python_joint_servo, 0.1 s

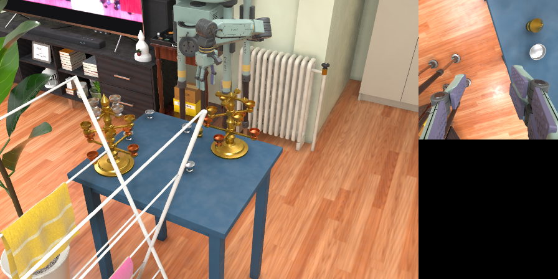R joints -105 106 65 122 63 102 -93, 502 231 190, 0 0 -100, 94 -33 0, 60. Torso joints 617. Base. Camera 2013 1039 1044, -73 -39 -56, -47 88 0
arm.servo_j([-1.835, 1.844, 1.133, 2.126, 1.099, 1.774, -1.631])
arm.gripper.move(0.060)
torso.move(0.617)
base.move(0.000, 0.000, 0.000)

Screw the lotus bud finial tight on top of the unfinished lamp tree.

arm.servo_j([-1.808, 1.844, 1.160, 2.105, 1.119, 1.763, -1.630])
arm.gripper.move(0.047)
